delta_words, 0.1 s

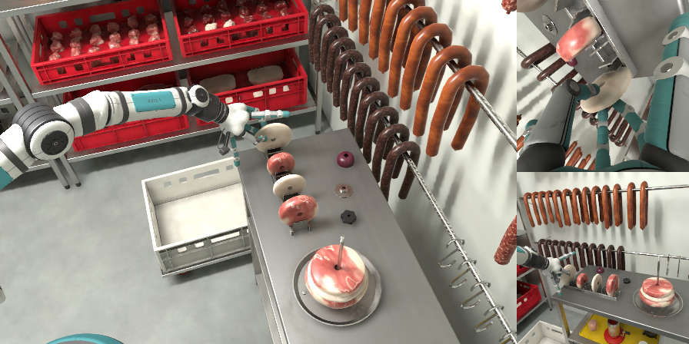R -55 1050 1030, 69 70 16, -23 0 97, 29, tips 0 -22 147, 113 -36 129, 14 19 146, -13 19 147, -113 -37 129. Base. Camera 1163, -5 77 64, 100 6 0

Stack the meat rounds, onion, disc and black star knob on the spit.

R right 0 close 9t500505500i499500501m497496500r503496500l500500500 B500500500
